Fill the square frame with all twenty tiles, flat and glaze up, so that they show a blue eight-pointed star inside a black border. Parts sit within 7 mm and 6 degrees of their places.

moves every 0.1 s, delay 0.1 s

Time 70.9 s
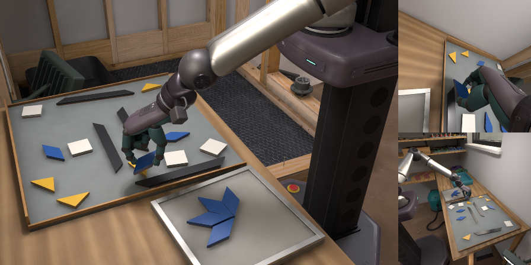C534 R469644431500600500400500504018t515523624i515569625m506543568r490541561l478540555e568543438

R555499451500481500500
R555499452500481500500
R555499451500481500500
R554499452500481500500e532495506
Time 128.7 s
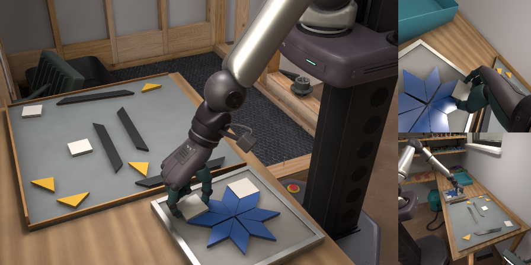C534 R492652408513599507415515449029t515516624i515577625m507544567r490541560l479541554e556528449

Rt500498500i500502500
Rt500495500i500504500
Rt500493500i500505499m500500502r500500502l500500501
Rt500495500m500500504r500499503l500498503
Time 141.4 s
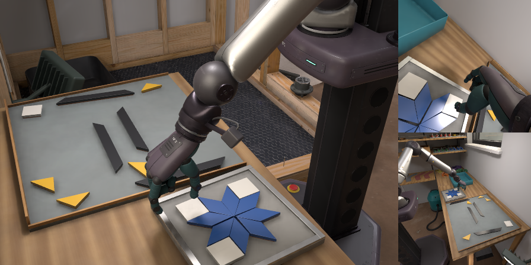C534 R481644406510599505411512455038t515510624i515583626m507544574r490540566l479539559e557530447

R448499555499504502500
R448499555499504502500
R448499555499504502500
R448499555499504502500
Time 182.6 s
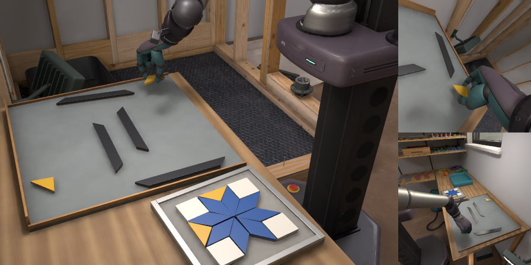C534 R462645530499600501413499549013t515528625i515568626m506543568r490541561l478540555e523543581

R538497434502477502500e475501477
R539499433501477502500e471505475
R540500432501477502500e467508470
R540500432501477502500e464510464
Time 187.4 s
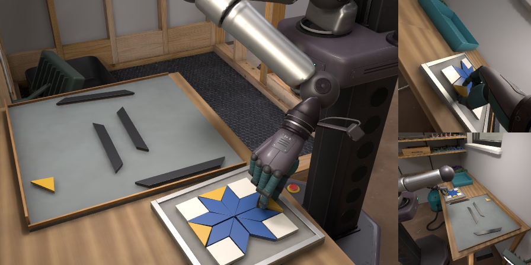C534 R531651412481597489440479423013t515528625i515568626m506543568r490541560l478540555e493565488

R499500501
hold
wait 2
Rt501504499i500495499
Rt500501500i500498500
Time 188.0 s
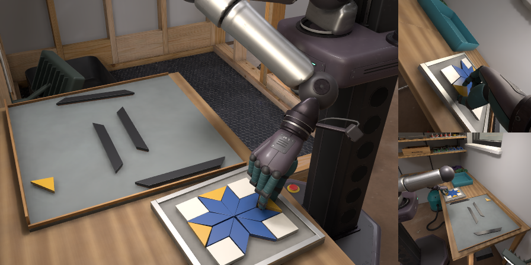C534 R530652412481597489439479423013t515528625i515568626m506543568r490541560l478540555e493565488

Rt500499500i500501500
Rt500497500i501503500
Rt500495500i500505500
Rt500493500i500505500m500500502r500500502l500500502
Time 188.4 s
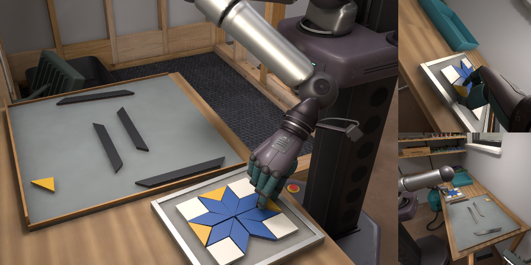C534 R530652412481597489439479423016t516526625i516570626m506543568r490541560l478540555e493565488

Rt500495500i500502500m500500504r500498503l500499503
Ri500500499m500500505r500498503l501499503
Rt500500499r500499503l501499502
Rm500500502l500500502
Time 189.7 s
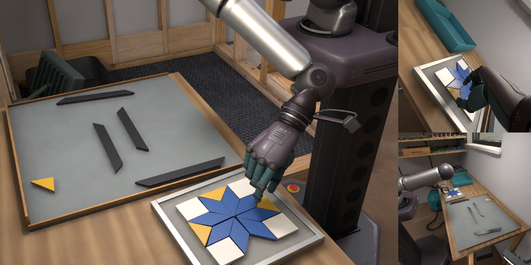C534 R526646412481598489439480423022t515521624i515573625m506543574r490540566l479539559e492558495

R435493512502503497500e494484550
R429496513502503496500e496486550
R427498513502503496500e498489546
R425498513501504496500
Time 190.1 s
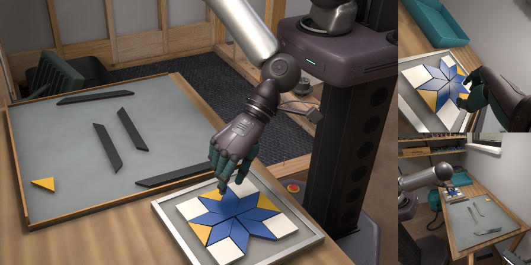C534 R506644415484598492436484425022t515521624i515573625m506543574r490540566l479539559e490554510

R426498513501504497500
R425498513501504497500e503489525
R426498513501503497500e503492520
R425499513501503496500e502494514
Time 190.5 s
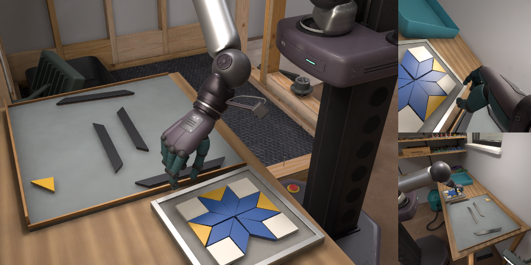C534 R486644418488599494433487427022t515521624i515573625m506543574r490540566l479539559e491551518

R425498513501504496500e502495508
R426498513501504497500e501497502
R426498513501504497500e500500498
R426498513501504497500e497508495
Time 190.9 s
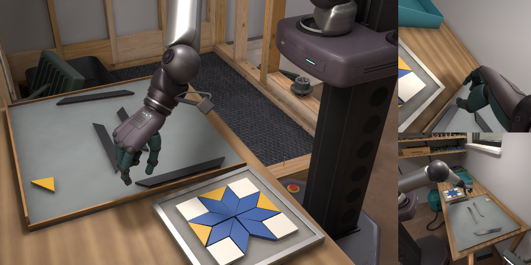C534 R463644422492600497429492430022t515521624i515573625m506543574r490540566l479539559e491549521

R427498512501503497500e495516496
R428499512501503497500e492526496
R432500511501503497500
R438501511501503497500
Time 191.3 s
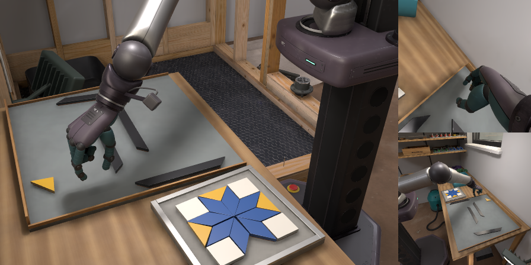C534 R437644426496600499426496433022t515521624i515573625m506543574r490540566l479539559e490555520

R447503509501502497500
R456504508501502498500
R467505507
R476505506500501499500
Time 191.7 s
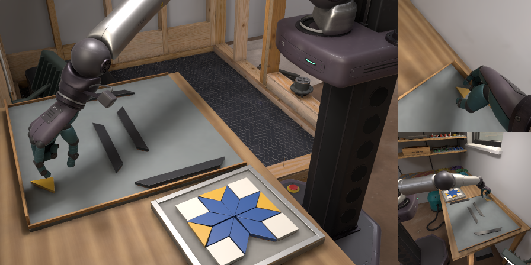C534 R420645428499600500424500435022t515521624i515573625m506543574r490540566l479539559e488565517

R486504504
R492502502
R497501501
R499500501
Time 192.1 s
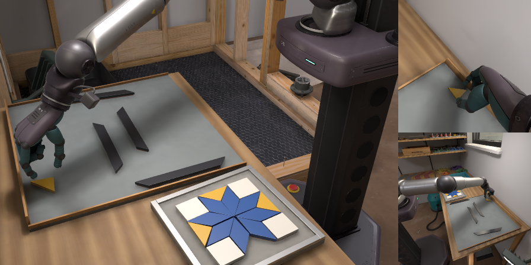C534 R415646429500600500424500435022t515521624i515573625m506543574r490540566l479539559e487568516

hold
hold
R501503501
R501507501
R501513501
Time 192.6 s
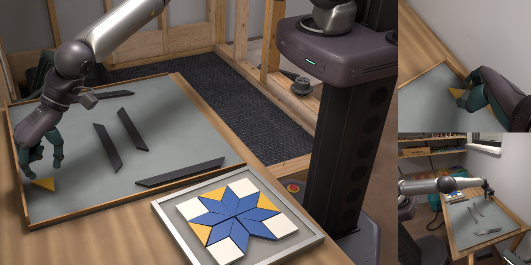C534 R415647429500600500424500435022t515521624i515573625m506543574r490540566l479539559e487569516

R501517500
R501518500
R501518500
R501513501
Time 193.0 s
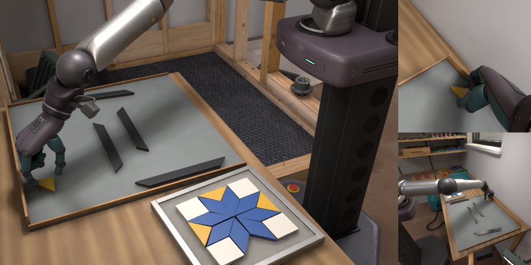C534 R415653429500600500424500435022t515521624i515573625m506543574r490540566l479539559e487572515

R501510501
hold
hold
hold
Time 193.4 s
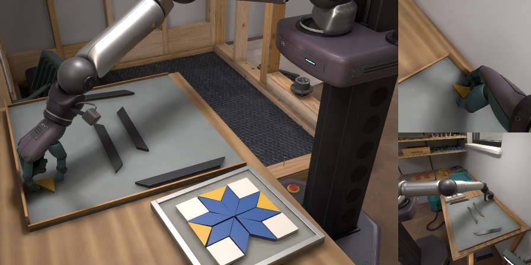C534 R415655429500600500424500435022t515521624i515573625m506543574r490540566l479539559e487574514

Ri499499500
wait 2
Rt499510500i500490500
Rt500503500i501497500m500500499
Rt500504500i501495499m500500497r500501498l500501498
Rt501504500i501495499r500500497l501500497
R501497500t500505499m500500497
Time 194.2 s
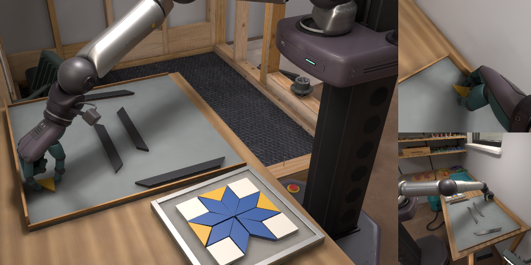C534 R415655429500600500424500435016t515525624i515569625m506543573r490540565l479539559e487574514

R501493500m500500497r500500497l500500498
R501487500t500503499m500500497l500501498
R502480500
R509475498500498500500r499501499
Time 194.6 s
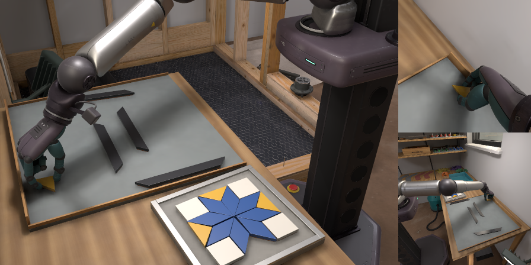C534 R415654429500600500424500435013t515527624i516567625m506543569r490540561l479540556e487573515

R519473493501496500500
R532476487502492500500
R546481482502488499500
R557488477503485499500
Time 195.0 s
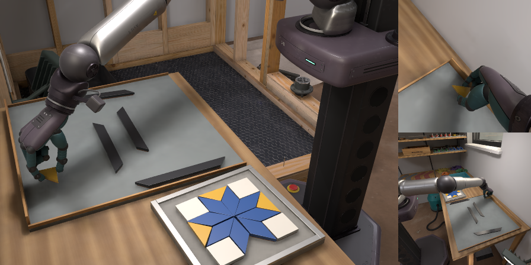C534 R419647427500600501426501433014t515526624i516567625m506543568r490541561l479540555e487567516

R565493474503483499500
R569497473503482499500
R570498472503482499500
R571499472503481499500
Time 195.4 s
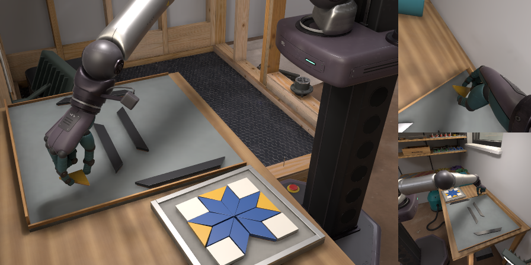C534 R437644420500600504439503421014t515526624i516567625m506543568r490541561l479540555e488561517

R571499472503481499500
R571499472503481499500
R571499472503482499500
R571499472503482499500
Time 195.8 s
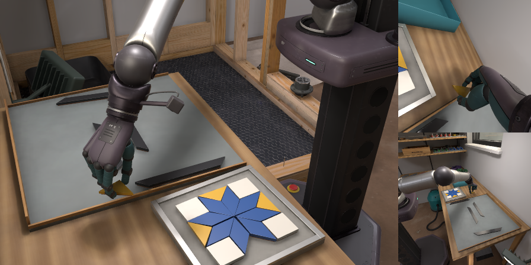C534 R459644411500600507456507411014t515526624i516567625m506543568r490541561l479540555e489557514

R570500473504482500500
R570499473504482500500
R571499472503481500500
R571499472503482500500
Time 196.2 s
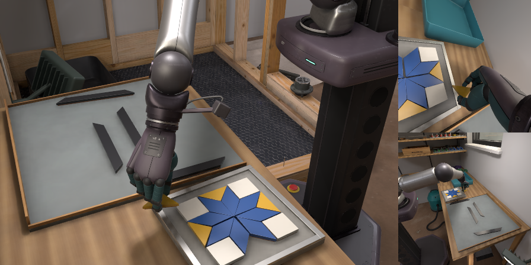C534 R481644403498599511474510404014t515526624i516567625m506543568r490541561l479540555e490555506

R570499473503482501500
R567500475503483501500
R562501476503484501500
R556503479502485500500
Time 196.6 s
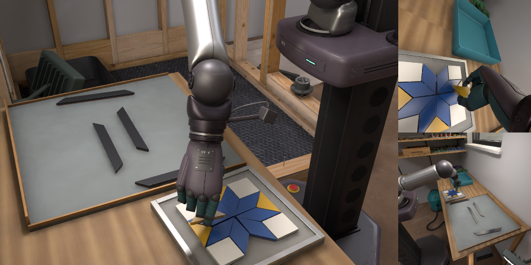C534 R503644394495599514493514401014t515526624i516567625m506543568r490541561l479540555e493554496

R548504482502487500500
R538505487501490500500
R529505490501493501500
R520505494500495501500
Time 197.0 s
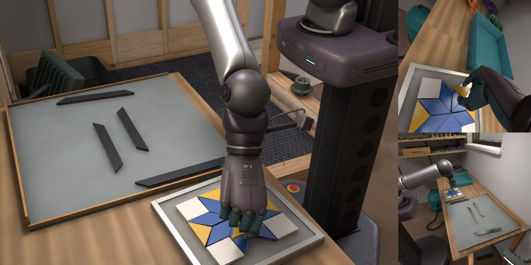C534 R520645388492598516509516402014t515526624i516567625m506543568r490541561l479540555e496556485

R512504496500497500500
R506502499
hold
hold
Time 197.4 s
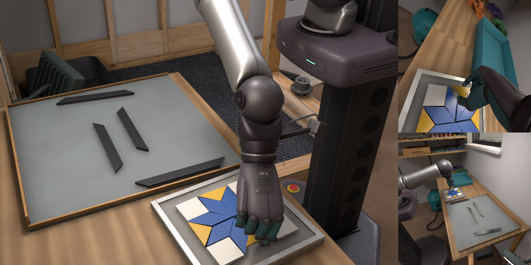C534 R523647386491598516512517402014t515526624i516567625m506543568r490541561l479540555e497557483

R501499501
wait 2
R502503500502500502500
R503506499503501503500
R503509499
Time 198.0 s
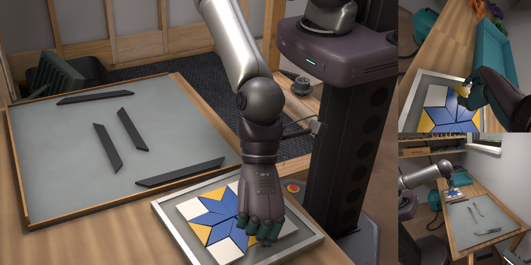C534 R524648386490598517512518402014t515526624i516567625m506543568r490541561l479540555e498557481

R501510500502501501500
R500510501
R500508502
R500505503
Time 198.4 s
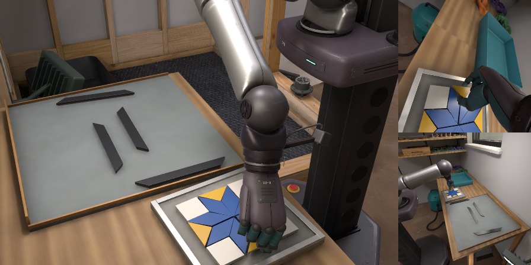C534 R524651386490598519511520403014t515526624i516567625m506543568r490541561l479540555e498558479

R500502503
R499501503
R499500503
hold
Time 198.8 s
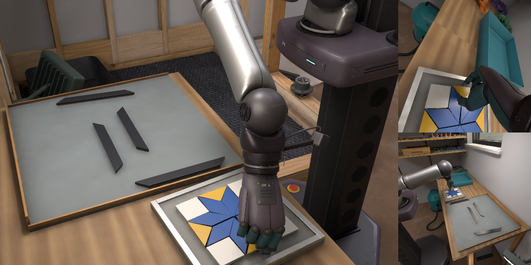C534 R524652386490598519511520403014t515526624i516567625m506543568r490541561l479540555e498558480

hold
hold
Rt500502500
Rt500501500i500499500
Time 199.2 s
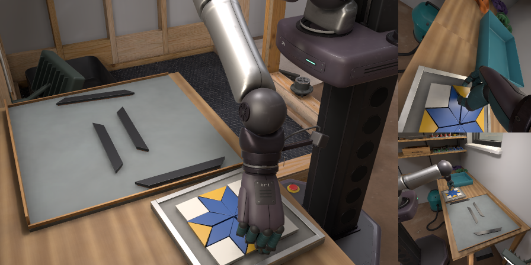C534 R524652386490598519511520403014t515527624i516567625m506543568r490541561l479540555e498558480

Rt500499500i500501500
Rt500497500i500504500
Rt500496500i500504500
Rt500497500m500500501r500500501
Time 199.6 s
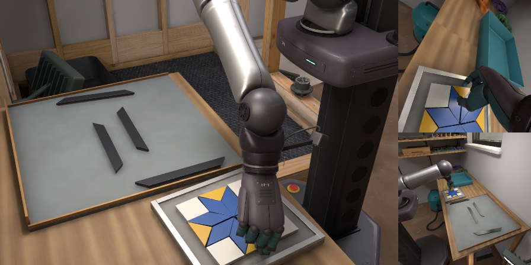C534 R524652386490598519511520403018t515524624i516570625m506543568r490541561l479540555e498558480

Rt500498500i500502500m500500503r500500502l500500502
Rm500500504r500500504l500499503
Rt500499500m500500504r500500504
Rt500499500m500500503r500500502l501499503e505491495
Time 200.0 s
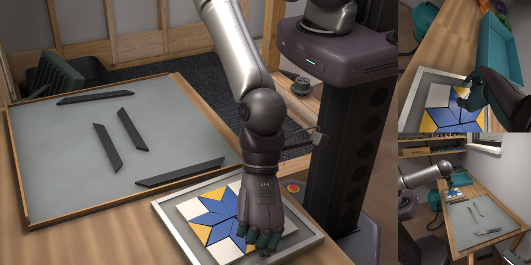C534 R524652386490598519511520403021t515522624i516572625m506543572r490540564l478539558e498558480

Rr500500502e508484493
Re511479491
R501497501
R500493501e503493499
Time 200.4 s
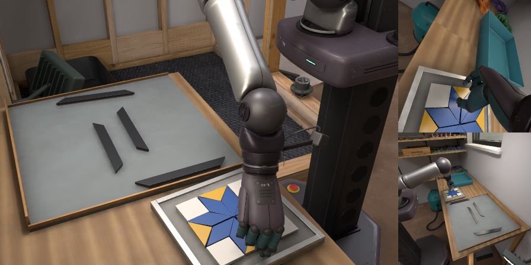C534 R524652386490598519511520403021t515521624i516572625m506543574r490540566l479539560e501553478

R500488503e499495505
R499484506499500500500e497494510
R499480517495498499500
R498479529491497499500
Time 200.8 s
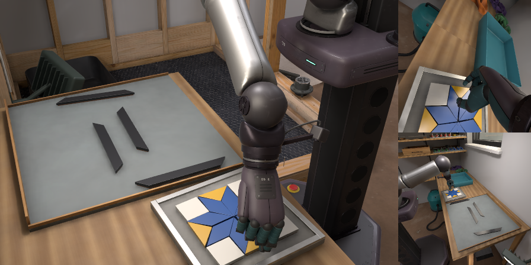C534 R523648388490598518511519402021t515521624i516572625m506543574r490540566l479539560e500551481

R495480548486495497500
R492483563482493496500
R489487573480492494500
R488492574480491494500
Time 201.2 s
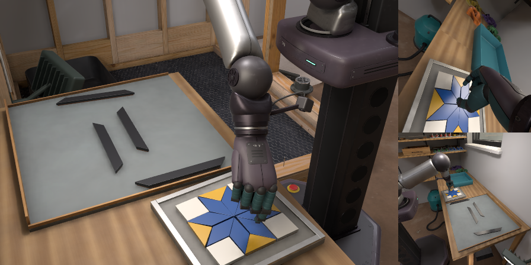C534 R521643401492600503516505401021t515521624i516572625m506543574r490540566l479539560e496546495

R490500557484494496500e508469550
R492499540490495497500e536434495
R494496526495496497500e543428470
R495494521498496497500e534449477
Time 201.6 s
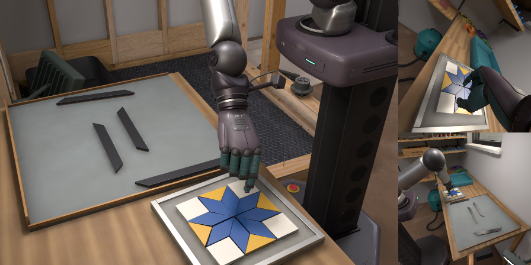C534 R517642418497599486524487404021t515521624i516572625m506543574r490540566l479539560e500531512

R495495519498497497500e519473492
R494498517498498498500e509487500
R494499515498498499500e505493504
R494499515498498499500
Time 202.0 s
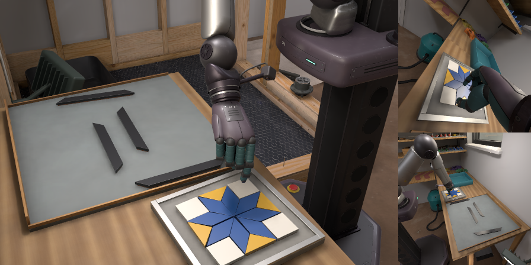C534 R515641423500599483526484405021t515521624i516572625m506543574r490540566l479539560e505524511

R490499518498497499500
R480500526499495498500
R469501532501494499500
R460503534504492499500
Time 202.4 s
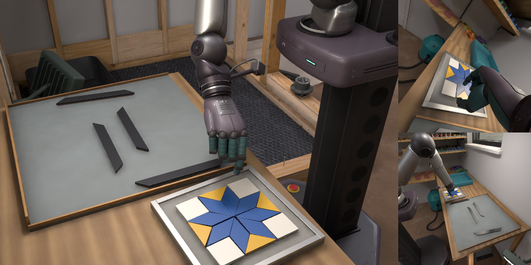C534 R512641428501598482529482406021t515521624i516572625m506543574r490540566l479539560e506523512

R457505530507492500500
R456507524509492501500
R459509519511493502500
R463510514510494502500
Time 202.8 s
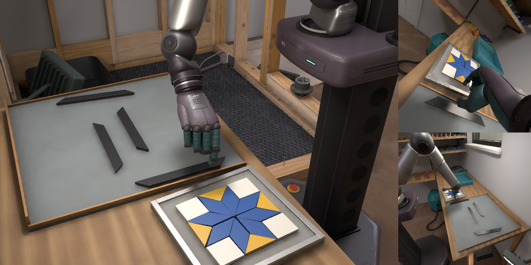C534 R497643438502599490538490408021t515521624i516572625m506543574r490540566l479539560e509521506

R469511510509496502500
R477510507507497502500
R484509505505498502500
R490507503
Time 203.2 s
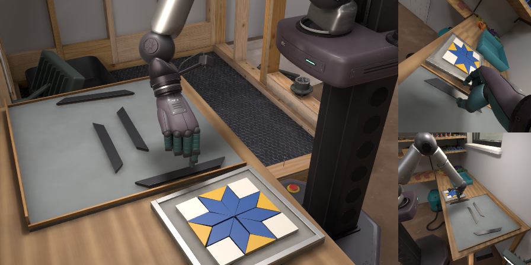C534 R488646440501600498541498409021t515521624i516572625m506543574r490540566l479539560e508522501

R495505502502499501500
hold
hold
hold
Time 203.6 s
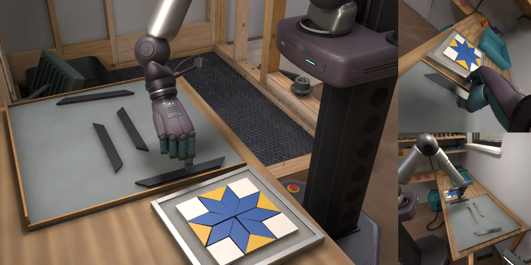C534 R487648441500600500542500409021t515521624i516572625m506543574r490540566l479539560e508524499

R501501500t500503500i499497500
R501504499t501503500i500497500r500500499l500500499
R501507499t500503500r500499500l500500501
R502510499t500504500i500496500r500500499l500500499e495508495
R501511500t500499500i499500500r500500501l500500501e495508495
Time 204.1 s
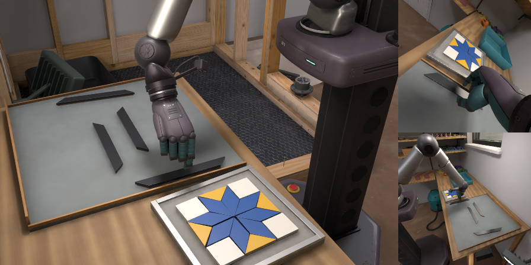C534 R487649440500600500542500409017t515524624i515570625m506543574r490540566l479539559e507525499

R501511500t500503499i500496499m500500499r500500499l500500499
R501508500t500499500i500501500m500501501r500500501l500500501
R501506501
Rl501500500
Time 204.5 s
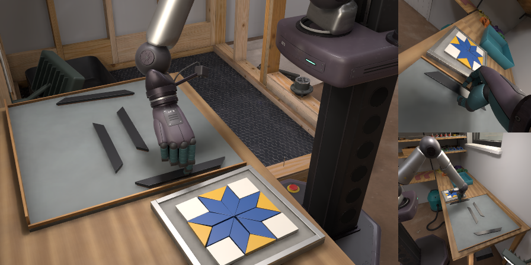C534 R487653440500600500542500409015t515526624i515568625m506543574r490540566l478539560e505527498

hold
R499500502
R499500503
R499500504
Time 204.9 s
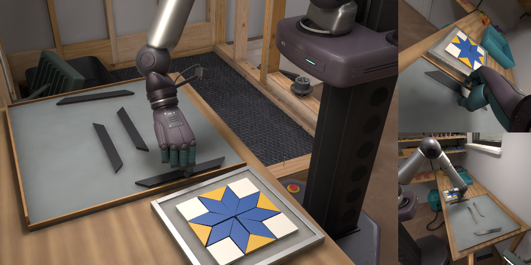C534 R487653440500600500542500409017t515525624i515569625m506544574r490540566l479539560e505528498

R499500505
hold
hold
R500501501i500499500
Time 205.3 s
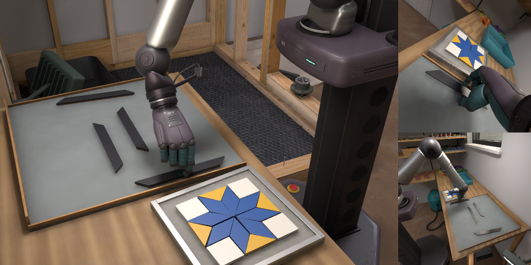C534 R486654441500600500542500409017t515525624i515570625m506544574r490540566l479539560e505528498

R501503500
R501505499
R501505499i499499500
hold
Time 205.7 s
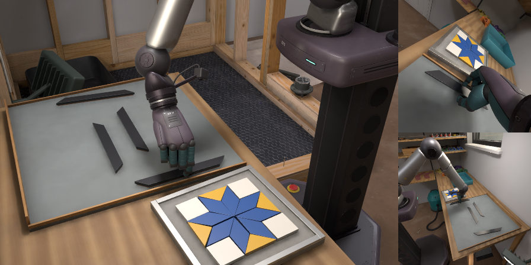C534 R486654441500600500542500409017t515525624i515570626m506544574r490540566l479539560e504529498

Ri499498500
Ri500499500
hold
R501500501
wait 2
Ri501500499
Rt500504501i501494500
Rt500504500i500495500
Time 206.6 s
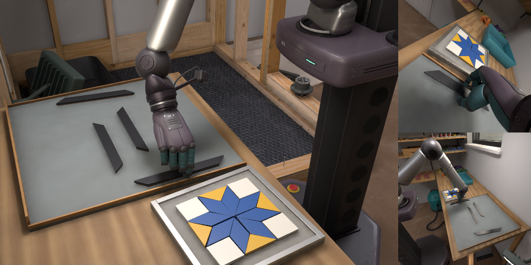C534 R486655441500600500542500409017t515525624i515569625m506544574r490540566l479539560e504529498

Rt500505500i500496500
Rt500505500i500499500
Rt500500499i500498500
Rt500503499i500494499m500499499r500500499
Rt501505498i501491498m500500497r500500497l500500497
Rt501506499
